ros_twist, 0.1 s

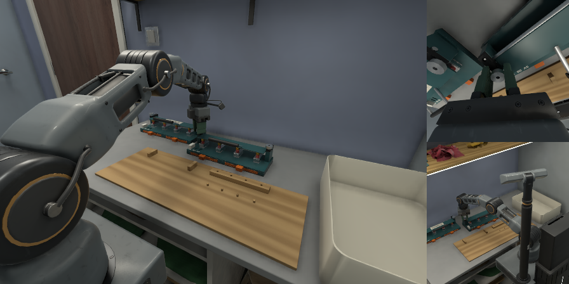R 674 121 87, 0 0 -100, -53 -85 0, 24. Base. Camera 11 -287 377, 81 42 -41, 46 -89 1

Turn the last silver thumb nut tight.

twist: {linear: {x: 0.004, y: 0.007, z: -0.002}, angular: {x: -0.05, y: 0.05, z: -2.11}}
gripper: {position: 0.018}
cmd_vel: {linear: {x: 0.000, y: 0.000}, angular: {z: 0.00}}
